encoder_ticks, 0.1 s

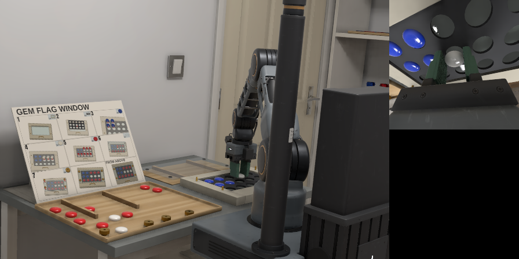R joints 35 37 96 0 47 -26, 461 -280 52, 0 0 -100, -16 -99 0, 31. Torso joints 471. Base. Camera -876 1196 561, 72 -67 -18, -67 -74 7
2446,2471,3136,2050,2585,1753,31,471,0,0,2048

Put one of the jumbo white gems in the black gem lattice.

2447,2487,3140,2049,2566,1753,41,471,0,0,2048
